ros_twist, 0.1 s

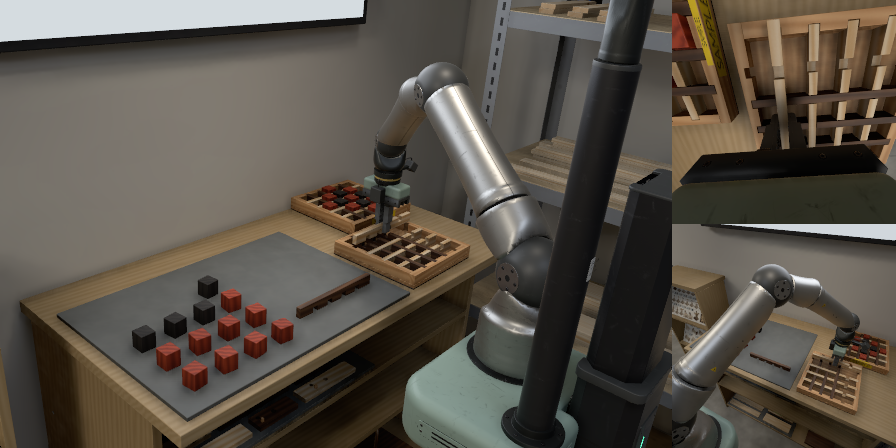R 570 -305 858, 0 0 -100, -100 -2 0, 11. Camera -338 930 1530, 60 -69 -40, -74 -67 6

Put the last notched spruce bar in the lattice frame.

twist: {linear: {x: 0.000, y: 0.000, z: -0.004}, angular: {x: 0.00, y: 0.00, z: 0.00}}
gripper: {position: 0.000}
